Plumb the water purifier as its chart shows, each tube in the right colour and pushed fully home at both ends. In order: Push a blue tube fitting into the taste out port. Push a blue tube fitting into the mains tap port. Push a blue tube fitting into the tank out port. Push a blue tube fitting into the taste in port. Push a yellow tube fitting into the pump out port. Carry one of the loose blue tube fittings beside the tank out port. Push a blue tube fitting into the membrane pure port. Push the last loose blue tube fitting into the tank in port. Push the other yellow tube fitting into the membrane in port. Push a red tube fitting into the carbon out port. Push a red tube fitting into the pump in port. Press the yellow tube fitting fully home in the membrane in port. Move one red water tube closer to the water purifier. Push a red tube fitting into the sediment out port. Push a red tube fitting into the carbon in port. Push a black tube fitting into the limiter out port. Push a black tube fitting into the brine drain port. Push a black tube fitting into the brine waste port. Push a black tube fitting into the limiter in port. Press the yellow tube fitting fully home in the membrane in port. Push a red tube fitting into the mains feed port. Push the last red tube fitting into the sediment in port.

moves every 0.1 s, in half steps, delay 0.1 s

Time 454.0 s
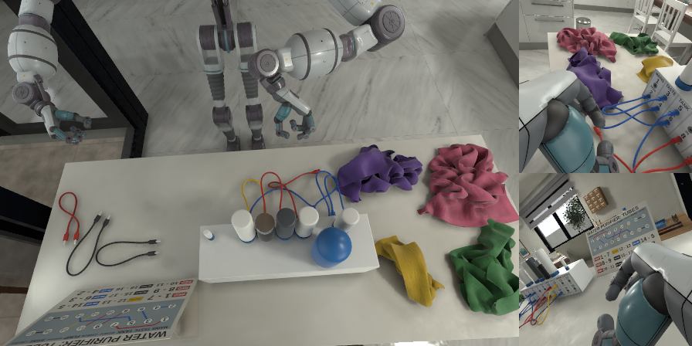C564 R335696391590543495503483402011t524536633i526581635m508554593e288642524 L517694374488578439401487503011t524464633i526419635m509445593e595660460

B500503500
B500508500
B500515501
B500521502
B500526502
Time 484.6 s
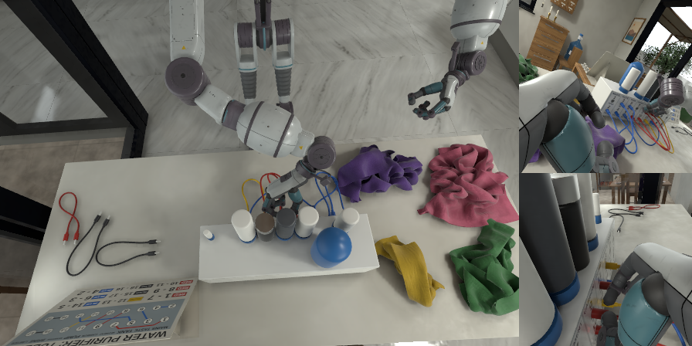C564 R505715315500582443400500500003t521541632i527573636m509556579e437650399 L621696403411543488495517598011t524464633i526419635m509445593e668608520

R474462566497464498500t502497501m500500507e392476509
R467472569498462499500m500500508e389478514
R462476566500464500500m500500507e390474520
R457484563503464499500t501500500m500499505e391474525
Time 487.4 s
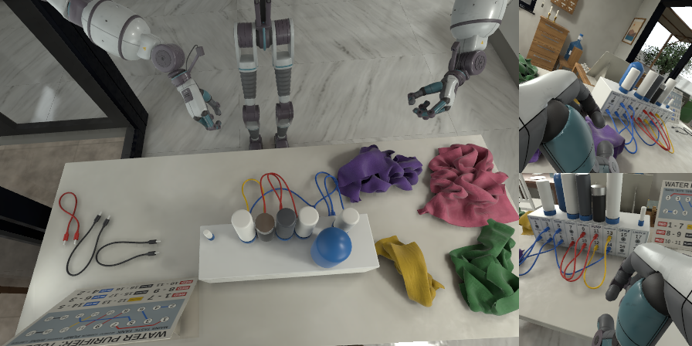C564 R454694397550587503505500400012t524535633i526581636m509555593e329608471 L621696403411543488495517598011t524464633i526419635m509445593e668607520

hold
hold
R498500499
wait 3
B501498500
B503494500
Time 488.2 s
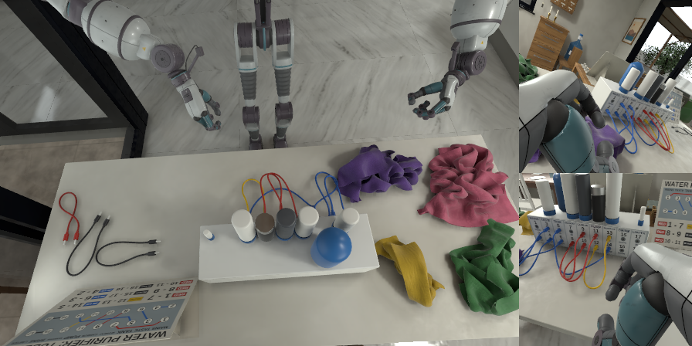C564 R454694397550587503505501400012t524535633i526581636m509555593e329608471 L621695403411543488495517598011t524464633i526419635m509445593e668607520

B507488500
B511482500
B514477500
B517472500
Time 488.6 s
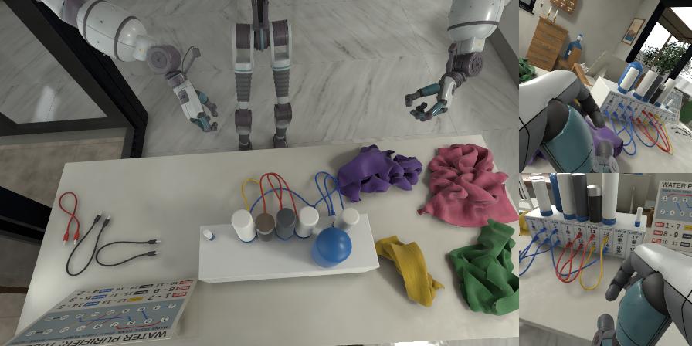C564 R448694394549587503505500400012t524535633i526581636m509555593e322608466 L616696399411543488495517598011t524464633i526419635m509445593e661607515

B519468500
B520466500
B521465500
B522464500
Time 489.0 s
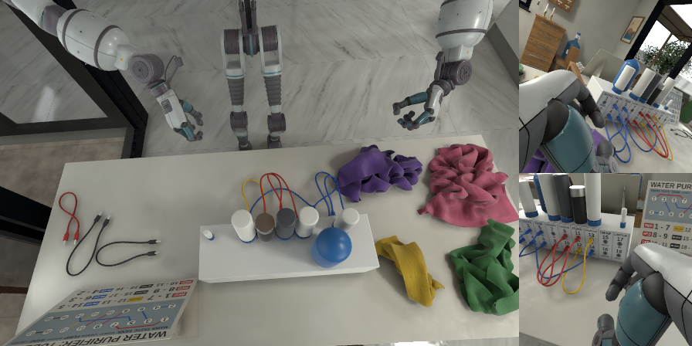C564 R435694384550587503505500400012t524535633i526581636m509555593e308608457 L602695390411543488495517598011t524464633i526419635m509445593e647607506

B521465500
B520467500
B518470500
B516474500
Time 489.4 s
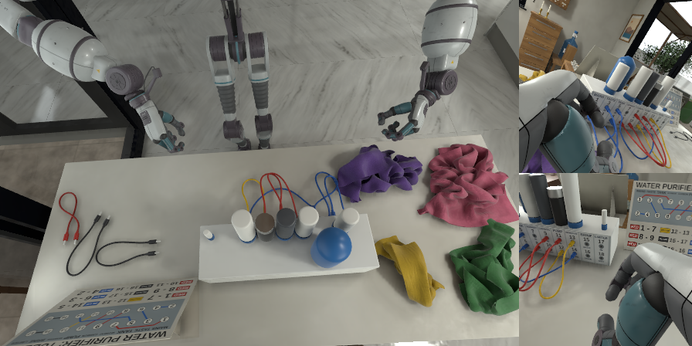C564 R422694376550587503505501400012t524535633i526581636m509555593e297608450 L589695381411543488495517598011t524464633i526419635m509445593e636607498

B512479500
B509484500
B506490500
hold
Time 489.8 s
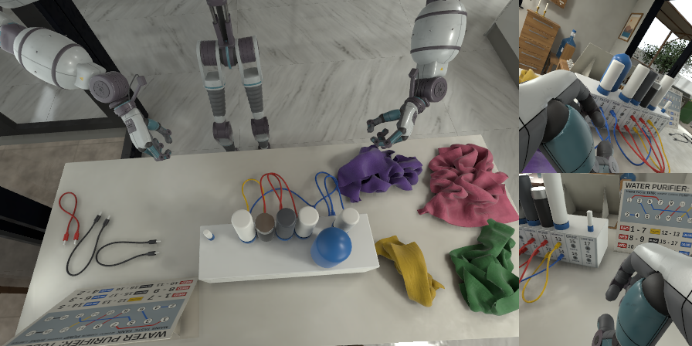C564 R412694369550587503505501400012t524535633i526581636m509555593e288608444 L580695375411543488495517598011t524464633i526419635m509445593e627607492

hold
hold
hold
hold
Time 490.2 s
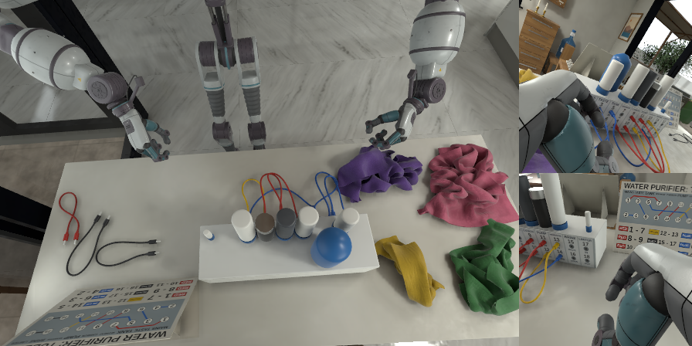C564 R412694369550587503505500400012t524535633i526581636m509555593e287608443 L580696375411543488495517598011t524464633i526419635m509445593e626607492

hold
hold
hold
R502500501
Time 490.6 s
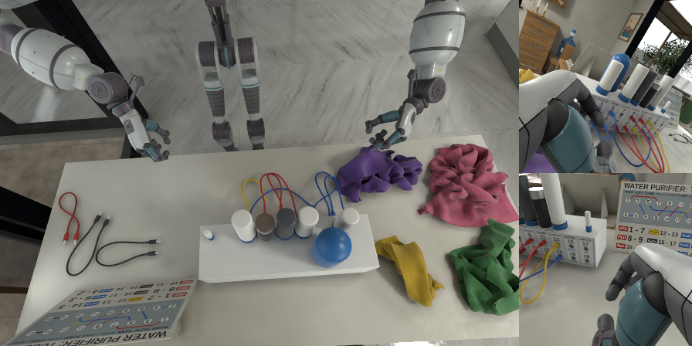C564 R412694369550587503505501400012t524535633i526581636m509555593e287608443 L579695375411543488495517598011t524464633i526419635m509445593e626607492

hold
R498502496
R490510482499500497500
R482518465500500496500
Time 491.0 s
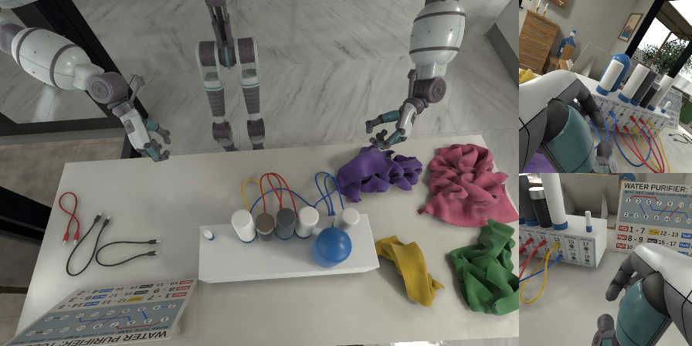C564 R412694368550587503505500400012t524535633i526581636m509555593e287608443 L580695375411543488495517598011t524464633i526419635m509445593e626607492

R472528447502500494500
R466536431500502493500
R463542421499502490500
R460544417499500490500
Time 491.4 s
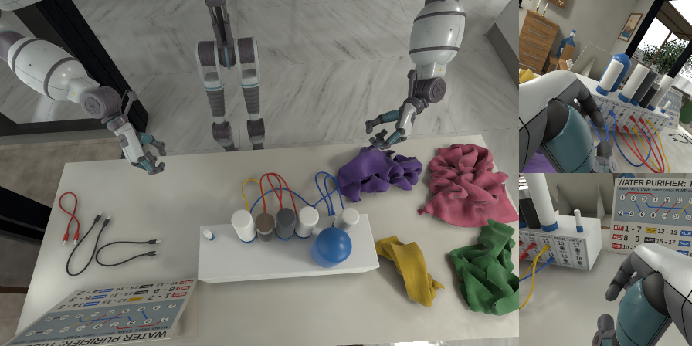C564 R407700358553585503504501400012t524535633i526581636m509555593e288609440 L579695375411543488495517598011t524464633i526419635m509445593e626607492

R457546415501500491500e517504459
R457546415500502493500e519500453
R456544413498502492500e522502450
R457546415499502490500e526506445
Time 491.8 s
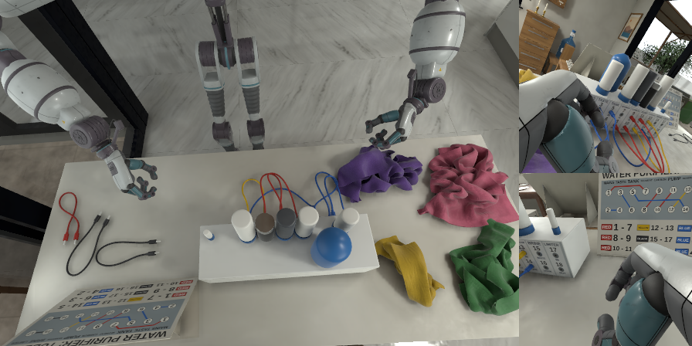C564 R398709340559581503505501400012t524535633i526581636m509555593e292609431 L579695375411543488495517598011t524464633i526419635m509445593e626607492

R458542414499502490500e531504441
R456548417500502493500e537506436
R457542411498502492500e541508436
R458548418500502493500e544516435
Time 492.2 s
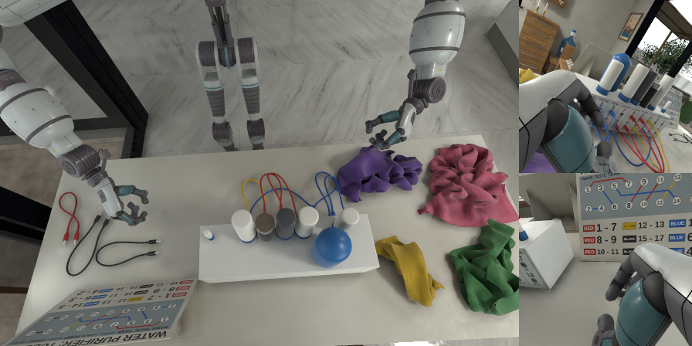C564 R389719322565576503504500400012t524535633i526581636m509555593e299609418 L579695375411543488495517598011t524464633i526419635m509445593e626608492

R462544423500504493500e545522441
R468538432500502493500e542524449
R474526445499502494500e534524462
R481524464499502497500e521526478
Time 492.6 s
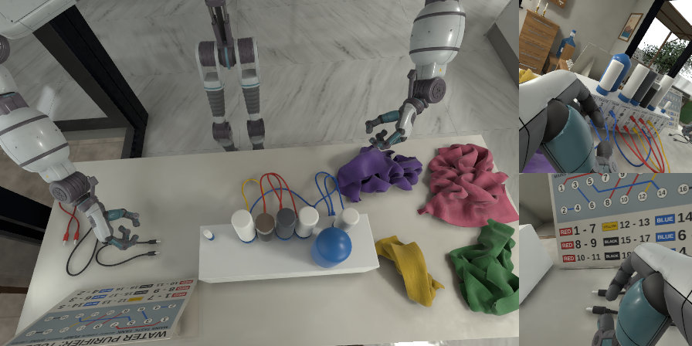C564 R381727305570572503504501400012t524535633i526581636m509555593e309612404 L579695374411543488495517598011t524464633i526419635m509445593e626607492

R490510482e509518494
Re502508501
R500498500
hold
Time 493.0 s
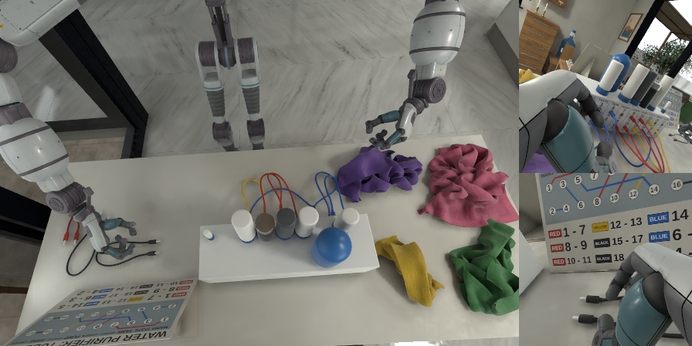C564 R379730300571571502503500400012t524535633i526581636m509555593e312615401 L579695375411543488495517598011t524464633i526419635m509445593e626607491

hold
hold
R501500498
hold
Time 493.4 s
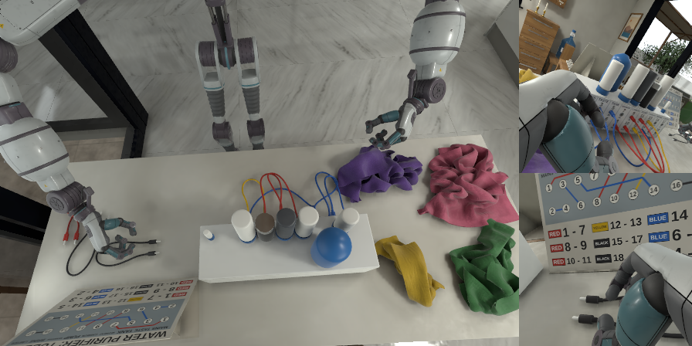C564 R379730300571571502503500400012t524535633i526581636m509555593e312616401 L579695375411543488495517598011t524464633i526419635m509445593e626607491

hold
R503502499498500499500
R516506501494498498500
R529514502487496499500
R539518502481494500500
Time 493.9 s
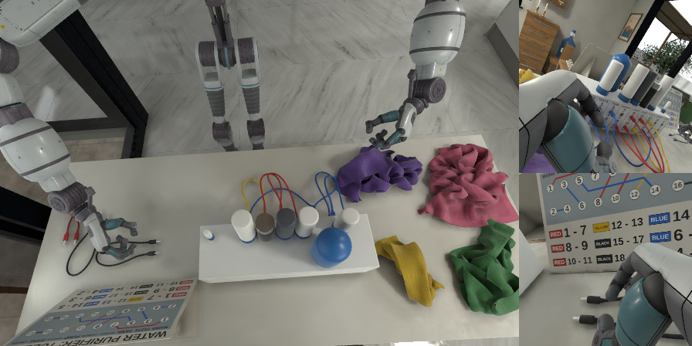C564 R380731300571571501504498400012t524535633i526581636m509555593e312617402 L579695375411543488495517598011t524464633i526419635m509445593e626607491

R541524503479494499500
R534528503485496497500
R522532502492498497500
R512526500
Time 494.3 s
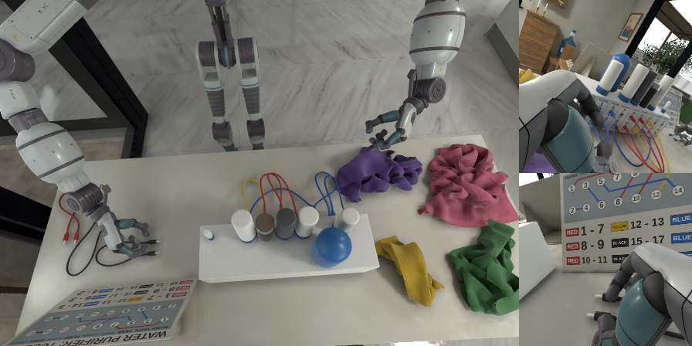C564 R389737300571570496508486401012t524535633i526581636m509555593e313631405 L579696375411543488495517598011t524464633i526419635m509445593e626607491

R504522500498498499500
R498512506498494499500
R496506514500488500500
R497508519502482501500
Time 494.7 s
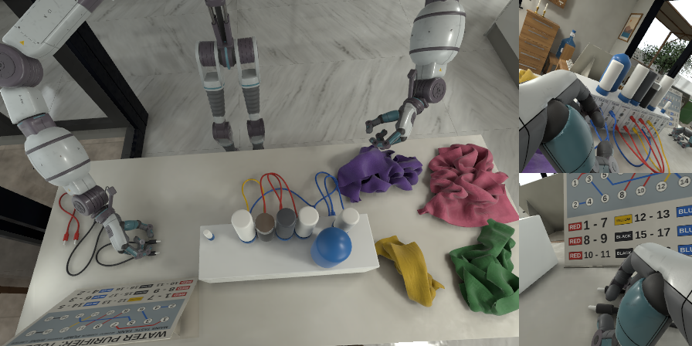C564 R390740301572569497511484402011t525536633i526581636m509555593e315632403 L579695375411543488495517598011t524464633i526419635m509445593e626607491

R495508518506482502500
R497510512515490503500t498499501
R498512506521496504500t497498501
R498512503518498505500i500500499
